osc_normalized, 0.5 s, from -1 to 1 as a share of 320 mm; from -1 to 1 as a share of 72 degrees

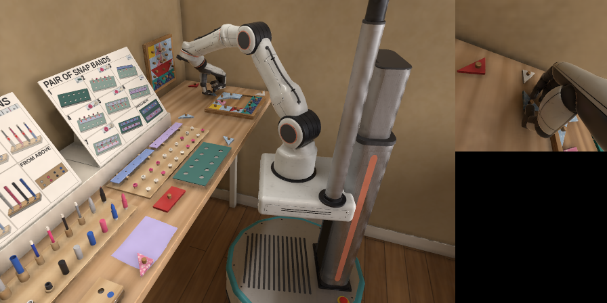R 461 -545 5, -3 -4 -100, -62 -78 5, 4, tips 24 48 154, 25 86 156, 9 62 105, -14 57 94, -31 56 85. Base. Camera 192 991 640, 10 -84 -54, -99 -12 0

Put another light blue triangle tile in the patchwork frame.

[0.000, 0.000, 0.000, 0.000, 0.000, 0.000, 1.00, 0.001, 0.011, -0.003, 0.001, -0.015, 0.000, 0.000, -0.001, -0.013, 0.000, 0.002, -0.011, 0.000, 0.000, -0.009, 0.000, 0.000, 0.000]
